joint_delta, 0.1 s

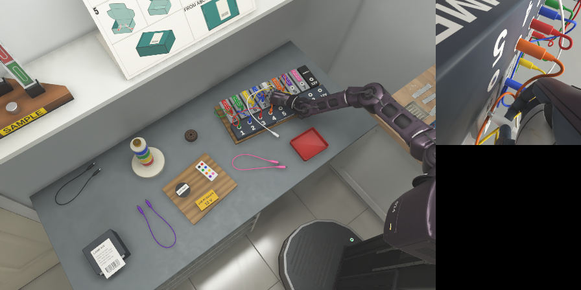R joints 63 50 -113 58 -39 -35 74, 620 -453 71, 55 -75 -38, 81 59 0, 1, tips 15 28 91, 16 46 93, 6 38 52, -9 36 47, -19 36 43. Torso joints 844. Base. Camera 480 380 1261, 19 -38 -91, -91 -42 -2

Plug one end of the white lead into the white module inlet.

R494499500504500492499499t503524482i506476477m500500500r500499501l500500500 B500500500
